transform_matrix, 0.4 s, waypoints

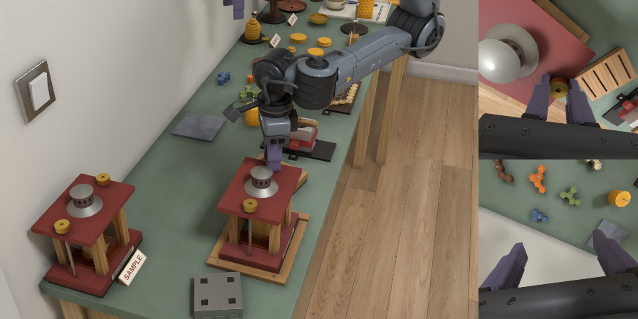R 218 -326 268, 0 0 -100, 0 100 0, 94. L 305 249 169, 0 0 -100, -19 -98 0, 26. Base. Camera 639 1112 869, -23 -76 -60, -96 29 0
right matrix: -1.000 0.000 0.000 0.218 0.000 1.000 0.000 -0.326 0.000 0.000 -1.000 0.268; gripper: 0.094
left matrix: 0.982 -0.189 -0.001 0.305 -0.189 -0.982 -0.002 0.249 -0.001 0.002 -1.000 0.169; gripper: 0.026
base: 0.000 0.000 0.000

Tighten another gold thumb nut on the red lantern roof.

left matrix: 0.966 -0.260 -0.001 0.304 -0.260 -0.966 -0.001 0.249 -0.001 0.002 -1.000 0.169; gripper: 0.041
